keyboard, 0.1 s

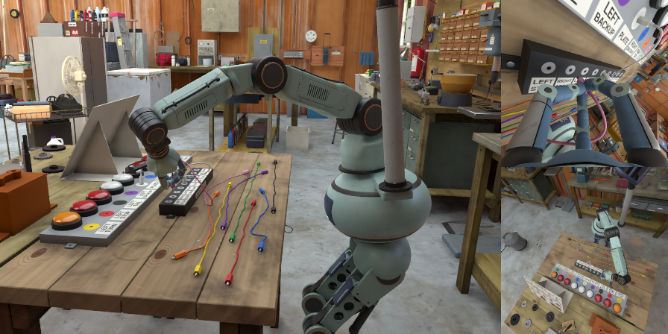R -226 378 1192, 8 75 66, 10 -66 74, 1, tips 0 -6 141, 10 1 144, -10 1 144. Base. Camera 464, 0 27 96, 100 -1 0

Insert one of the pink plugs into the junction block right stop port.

> f2 z21
